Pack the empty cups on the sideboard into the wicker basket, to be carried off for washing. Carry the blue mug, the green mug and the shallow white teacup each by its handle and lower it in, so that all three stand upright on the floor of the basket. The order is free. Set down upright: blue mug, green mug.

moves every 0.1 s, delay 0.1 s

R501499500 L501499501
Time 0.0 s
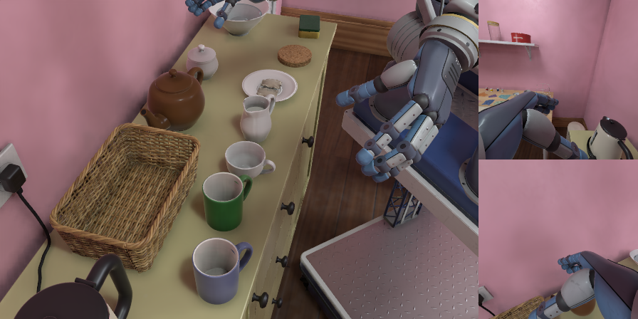C544 R487603446428549451446505584080t513490603i518589604m503590605r489590602e603537458 L533579338420559493494505600080t513510603i518411604m503411605r489410602e640538406

Rm500499500
R501499501i498500500m500484499r500491501
Ri496500500m500463488r500464495 L501499500
Ri496500500m501453468r502447473
Ri497500500m502465463r502457456
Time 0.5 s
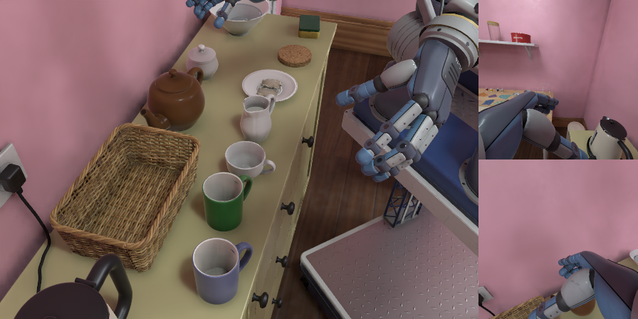C544 R487603446428549451446505584077t513490603i516589604m503571603r489576603e603537458 L533579338420559493494505600080t513510603i518411604m503411605r489410602e640538406

Rm501485474r502481464
Rm501496489r501496482
Rm500499495r500499494
Rt500501500i500499500m500500496r500501495
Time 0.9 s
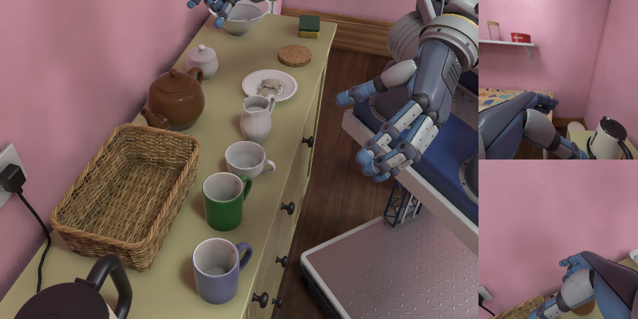C544 R487603446428550451446505584060t513489603i513589604m505537566r492533560e603537458 L533579338420559493494505600080t513510603i518411604m503411605r489410602e640538406

R502502496497502500500t500512501i500489501
R504506490494506500500t500515501i500485501r500501498
R506514482490511499500t500514501i500485501
R509524475487515497500t500512500i500487500
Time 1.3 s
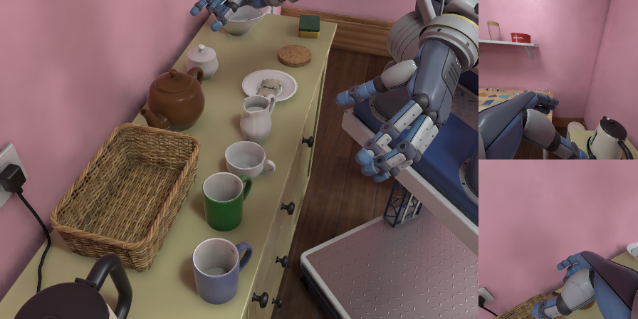C544 R488605443425547453452510587042t513502605i513576605m505537563r491534556e603537457 L533579338420559493494505600080t513510603i518411604m503411605r489410602e640538406

R514533472489516494500t500513500i500488500
R518541474493515491500t500512500i500489500
R521545479497514489500t500505500i500495500m500500499
R523547484500513487500t501518496i502482496m500500497r500500498
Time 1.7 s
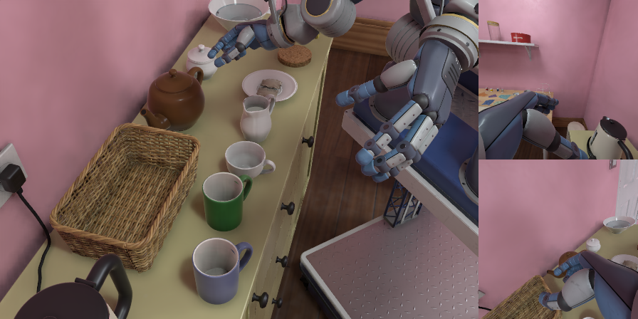C544 R494621432420549464474527593021t513516605i513562605m505537563r491534555e592537453 L533579338420559493494505600080t513510603i518411604m503411605r489410602e640538406

R525547489503512486500t500501500i500498500m501500500r500499500
R526546492504511486500t501514496i501485496m500500499r500500499
R528545495506512486500t499495501i498507501m500500502r500500501
R530545497508513486500i499507501m500500501
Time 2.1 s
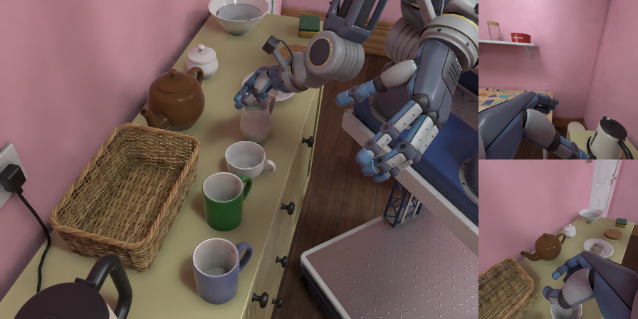C544 R505642428427565481497525597004t513526603i514550603m505537561r491534555e576540446 L533579338420559493494505600080t513510603i518411604m503411605r489410602e640538406

R529543498509515487500
R527540496509516487500
R523535494508516488500
R518530493507515491500
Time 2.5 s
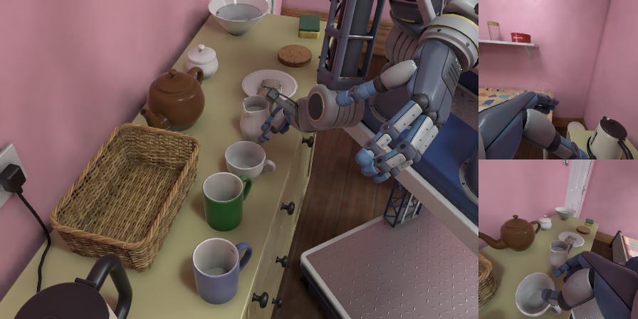C544 R517661427440580505523511597015t512520604i513559605m505537562r491534555e559549433 L532579338420559493494505600080t513510603i518411604m503411605r489410602e640538406

R513523493506513494500
R510517494504510495500
R506510497502506497500
hold
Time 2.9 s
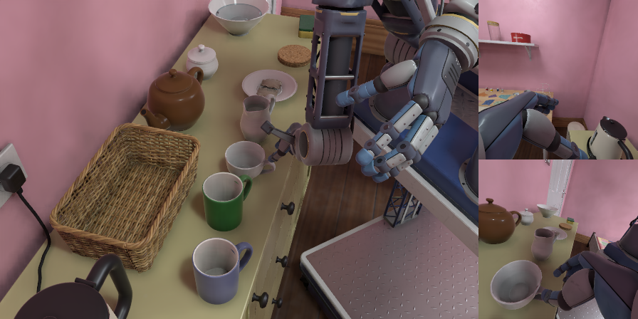C544 R522670425450584522540500592016t512519604i513559605m505537562r491534555e547559423 L533579338420559493494505600080t513510603i518411604m503411605r489410602e640538406

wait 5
R501499501
hold
hold
hold
R498506501
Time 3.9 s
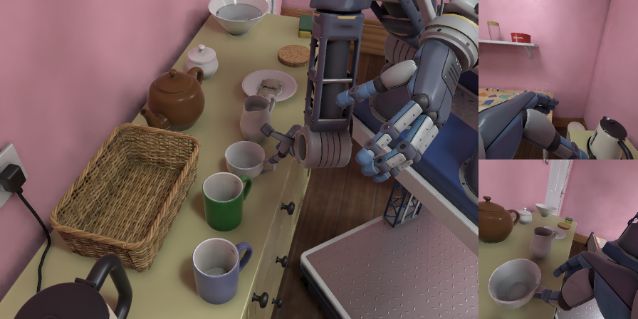C544 R523671425450584522540500591016t512519604i513559605m505537562r491534555e547560423 L533579338420559493494505600080t513510603i518411604m503411605r489410602e640538406

R496515502
R494520503
R494520503
R495515503
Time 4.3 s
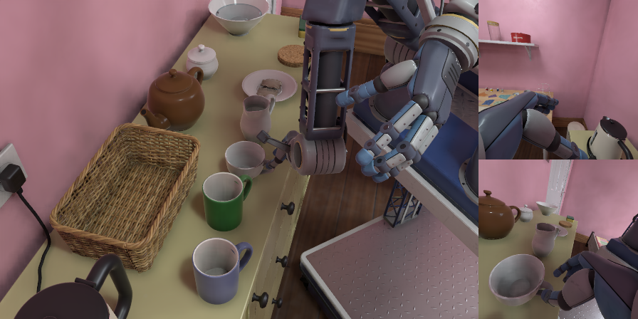C544 R521676425450584522540500591016t512519604i513559605m505537562r491534555e543564421 L533579338420559493494505600080t513510603i518411604m503411605r489410602e640538406

R497510502
R499505501
hold
hold
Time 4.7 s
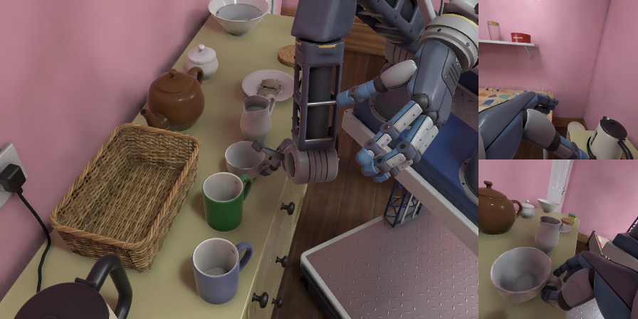C544 R519681426450584522540500591016t512519604i513559605m505537562r491534555e540568419 L533579338420559493494505600080t513510603i518411604m503411605r489410602e640538406

Rt501505500i500496500
hold
Rt500504500i500496500
Rt500503500i500496500
Rt500503500i500496500
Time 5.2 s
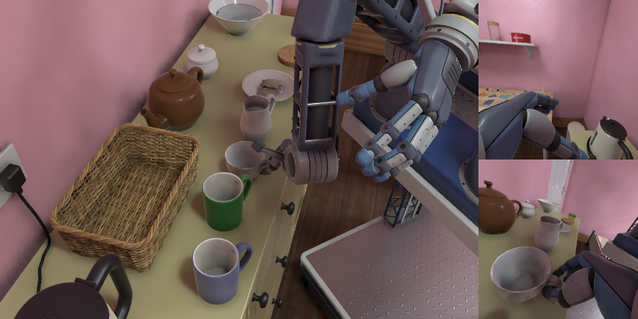C544 R519681426450584522540500591010t513524604i513556605m505537562r491534555e540568419 L533579338420559493494505600080t513510603i518411604m503411605r489410602e640538406

Rt500503500i500496500
Rt500503500i501496500
Rt500504500i501495500
hold
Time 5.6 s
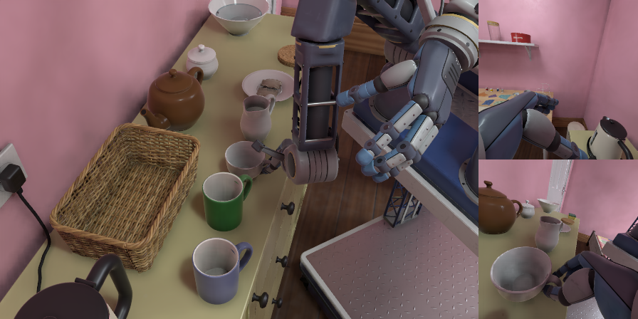C544 R519681426450584522540500591004t513527604i513551605m505537562r491534555e540568419 L533579338420559493494505600080t513510603i518411604m503411605r489410602e640538406

Rt500504500i500495500
Rt500504500i500495500
Ri500495500
R500498501t500504500
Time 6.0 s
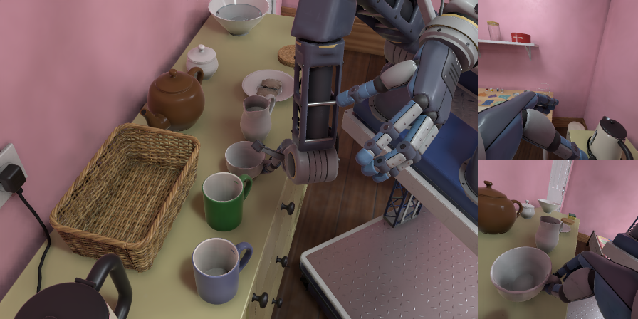C544 R519681426450584522540500591000t513531604i514546606m505537562r491534555e540568419 L533579338420559493494505600080t513510603i518411604m503411605r489410602e640538406

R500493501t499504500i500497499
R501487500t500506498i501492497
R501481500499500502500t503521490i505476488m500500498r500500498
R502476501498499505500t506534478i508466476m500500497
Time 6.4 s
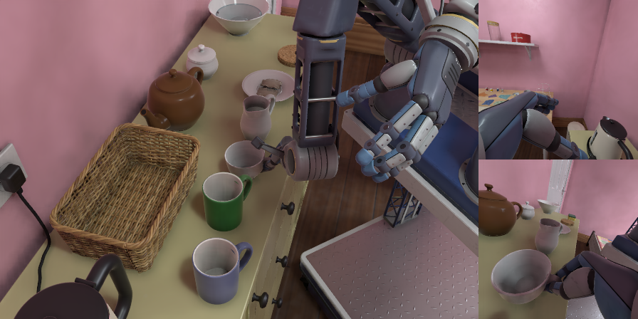C544 R519679426450584522540500591000t512533605i514543605m505537562r491534555e541566420 L533579338420559493494505600080t513510603i518411604m503411605r489410602e640538406

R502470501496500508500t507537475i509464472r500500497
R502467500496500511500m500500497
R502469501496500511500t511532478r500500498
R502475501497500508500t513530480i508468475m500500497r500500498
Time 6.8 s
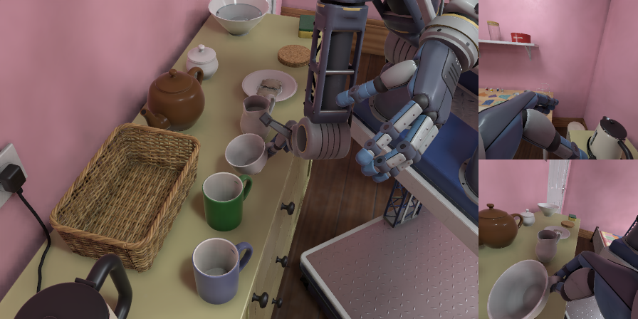C544 R519667426441579518540509591000t507540601i515538604m505537559r491534552e550556425 L533579338420559493494505600080t513510603i518411604m503411605r489410602e640538406

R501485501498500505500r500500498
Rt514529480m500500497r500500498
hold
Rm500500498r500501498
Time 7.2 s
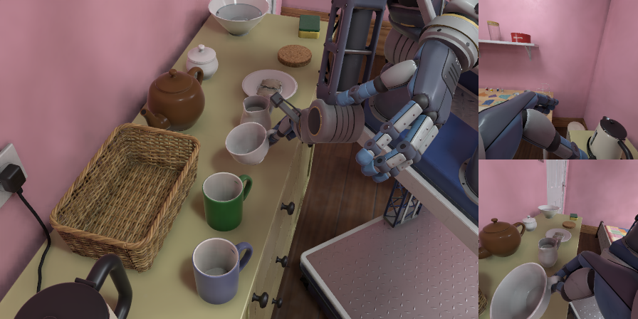C544 R519660426435574515538515591000t507540601i515538604m506537556r491534550e556552428 L533579338420559493494505600080t513510603i518411604m503411605r489410602e640538406

R500498500
R494493498500497501500
R487488496500494502500t515530479m500501499r500501499
R480482494499490503500
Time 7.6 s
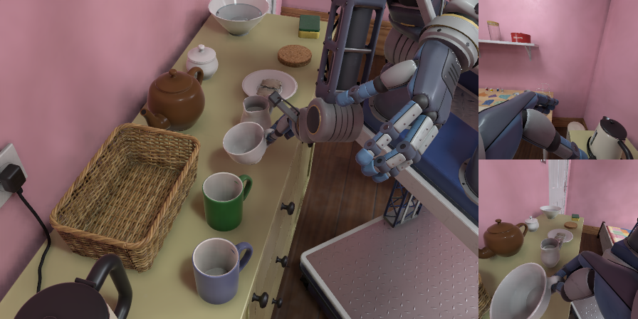C544 R517658425434574513536515592000t507540601i515538603m506537554r491535548e557551428 L533579338420559493494505600080t513510603i518411604m503411605r489410602e640538406

R473478491499487504500
R464476488499485504500
R457476485498482505500t515529480i507472478r500501499
R455479485497478506500i506476481e501495515
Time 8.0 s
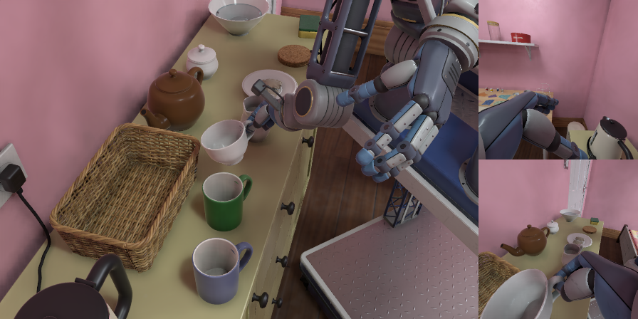C544 R503649420429571499516518597000t508542599i516533601m506538553r491536548e560548432 L533579338420559493494505600080t513510603i518411604m503411605r489410602e640538406

R456484486497474506500
R452490486495472506500t516528480
R449493484494471506500
R448496483494471506500
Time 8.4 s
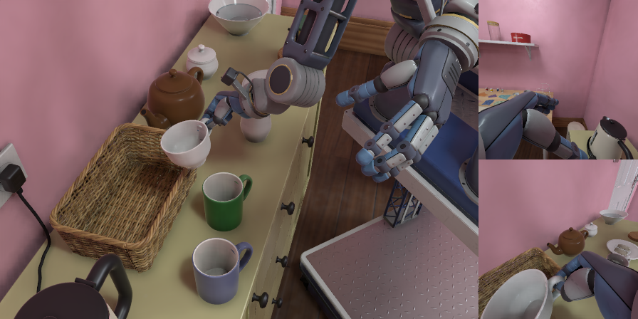C544 R482644413430563468477523595000t508542599i516533601m506538553r491537547e560547438 L533579338420559493494505600080t513510603i518411604m503411605r489410602e640538406

R449498483493472505500
R452501486493473504500
R456503487494475503500
R459506487494479502500t517528480
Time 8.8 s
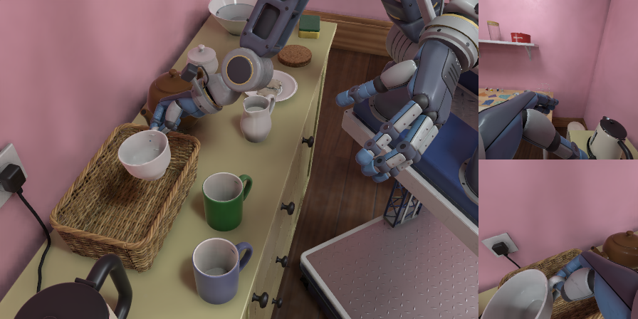C544 R461643405445555437440527575000t509543599i516533601m506538553r491537547e550551443 L533579338420559493494505600080t513510603i518411604m503411605r489410602e640538406

R460508487495483501500
R465509489496486500500
R471509490496488500500
R477508492496490501500
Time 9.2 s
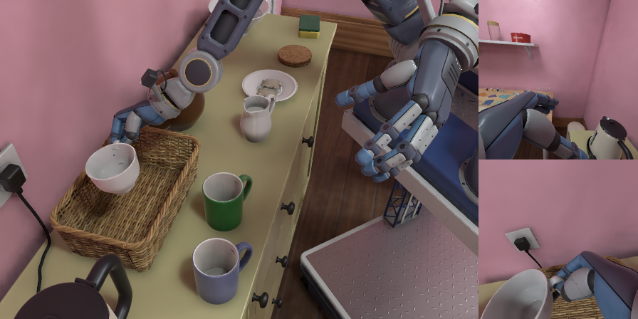C544 R445647399462551423424530557000t509543599i516533601m506538553r491537547e535561452 L533579338420559493494505600080t513510603i518411604m503411605r489410602e640538406

R482506494496492501500i506477482
R491503497498495500500
hold
hold
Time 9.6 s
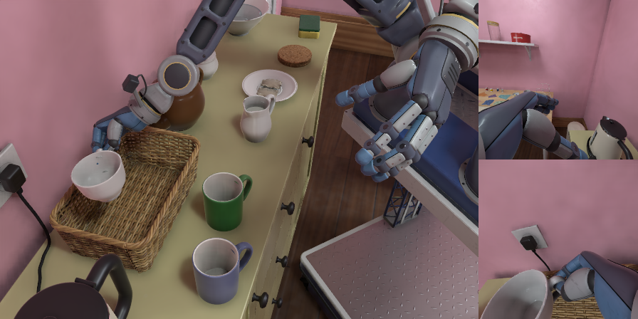C544 R439649397470548418418531548000t509543599i516533601m506538553r491537547e527570459 L532579338420559493494505600080t513510603i518411604m503411605r489410602e640538406

R501499501499500500500
hold
hold
hold
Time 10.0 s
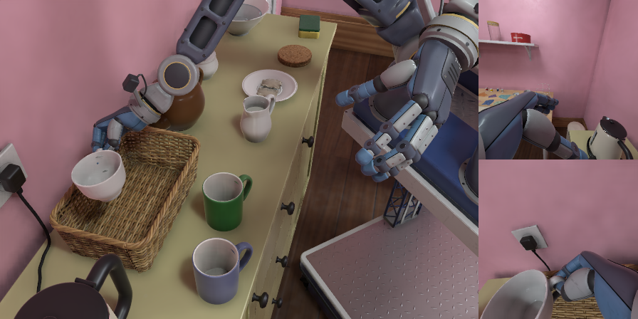C544 R438649397470548417418531548000t509543599i516533601m506538553r491537547e527570460 L532579338420559493494505600080t513510603i518411604m503411605r489410602e640538406

hold
hold
R501498499
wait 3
R501500499502500501500
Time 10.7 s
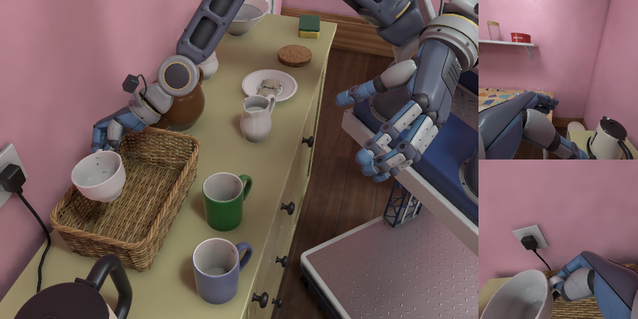C544 R439649397470548417418532548000t509543599i516532601m506538553r491537547e527570460 L533579338420559493494505600080t513510603i518411604m503411605r489410602e640538406

R501501497505500502500
R500502495508501504500
R499505494510501505500
R500515495508500504500
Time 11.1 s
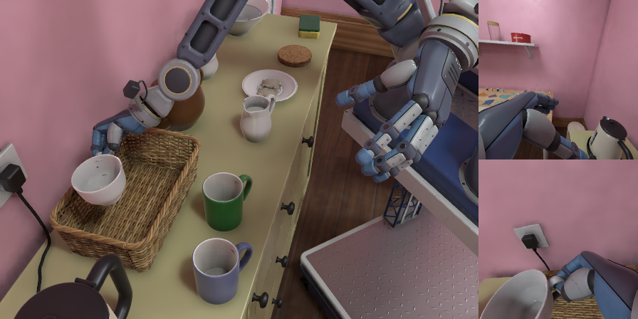C544 R438651395468552421417526550000t509543599i516532601m506538553r491537547e528569454 L533579338420559493494505600080t513510603i518411604m503411605r489410602e640538406

R500526497505500502500
R501534499503501501500
R501536499
R501534501
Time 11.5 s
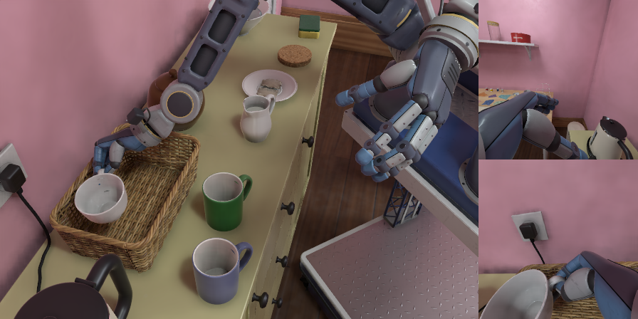C544 R438661394466558426417518553000t509543599i516532601m506538553r491537547e524574447 L532579338420559493494505600080t513510603i518411604m503411605r489410602e640538406

R501529501e484524507
R501522500e488520506
R501517501e491515502
R501511500e494510500
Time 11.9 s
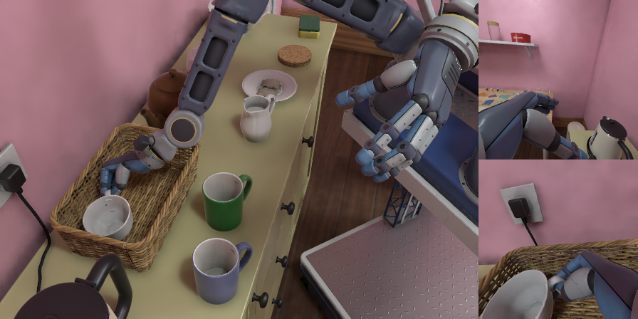C544 R438675394465558427417517553000t509543599i516532601m506538553r491537547e518583449 L533579338420559493494505600080t513510603i518411604m503411605r489410602e640538406

R501506501e497506501
Re498504501
R501499500
hold
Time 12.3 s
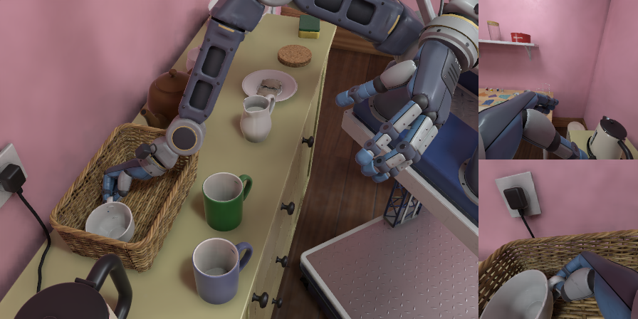C544 R438678394465558426417517553000t509543599i516532601m506538553r491537547e516586449 L532579338420559493494505600080t513510603i518411604m503411605r489410602e640538406

hold
R500499502t513522486i504483488
R499499503t505508497i501494497
R499498503t500499500i500501500
R500498503t501497500i500503500
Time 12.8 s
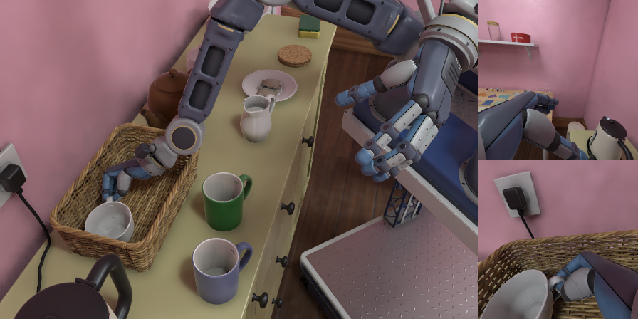C544 R438679394465558426417517553000t508542599i516533601m506538553r491537547e516587450 L532579338420559493494505600080t513510603i518411604m503411605r489410602e640538406

R500499504t502495501i500504500
R500499504t504482503i498520502m500499504r500499504
R500499502t506476505i497524504m500499506r500497505
Rt507475504i497520504m500499506r500498505
